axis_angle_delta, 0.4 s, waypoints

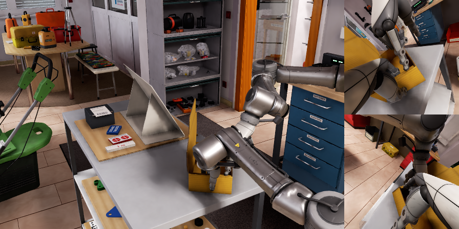R 571 62 90, -9 -8 -99, 76 64 -12, 74, tips 9 -10 133, 15 113 134, 7 47 80, -11 43 71. L 664 106 29, 0 -6 -100, -3 100 -6, 4, tips 17 -42 132, 24 -62 134, 7 -64 134, -11 -65 131. Base. Camera 664 1046 692, 13 -91 -39, -99 -13 -2

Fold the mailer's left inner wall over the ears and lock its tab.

right position: 0.7 -1.7 3.7; rotation: -0.67 0.73 -0.11 3.0; gripper: 6.7; thumb: 0.0 0.1 0.0; index: 0.3 -0.7 0.2; middle: 0.0 0.0 0.0; ring: 0.0 0.0 0.1
left position: 0.1 0.0 -0.5; rotation: -0.10 0.94 0.34 0.2; gripper: 0.0; thumb: -0.2 -1.0 -0.3; index: -0.1 0.6 -0.2; middle: 0.0 0.3 -0.1; ring: 0.0 0.2 -0.1
base: 0.0 0.0 0.0
